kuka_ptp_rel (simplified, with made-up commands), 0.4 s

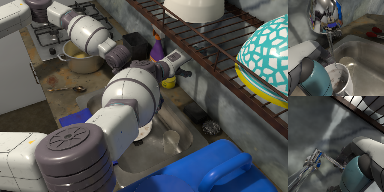R joints -30 134 54 105 6 -48 110, 945 -202 419, 72 4 -69, 69 3 73, 51, tips 21 24 153, 30 97 155, 6 92 154. L joints 127 28 -107 95 83 -32 50, 779 -125 192, -20 -36 -91, -86 51 -1, 73, tips 22 -10 153, 29 -103 155, 6 -103 155. Torso joints 347. Camera 392 -799 1017, 35 63 -69, 88 -48 1

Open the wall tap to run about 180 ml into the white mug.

R: PTP_REL {A1 1.14, A2 1.32, A3 -0.58, A4 2.86, A5 1.51, A6 -7.71, A7 0.81}
R: GRIP(45.7)
R: SET_index({index_x 0.0, index_y -3.1, index_z -0.2})
L: PTP_REL {A1 0.12, A2 0.02, A3 0.04, A4 0.05, A5 0.03, A6 -0.08, A7 0.03}
L: GRIP(58.3)
SET_torso({t1 -1.1})
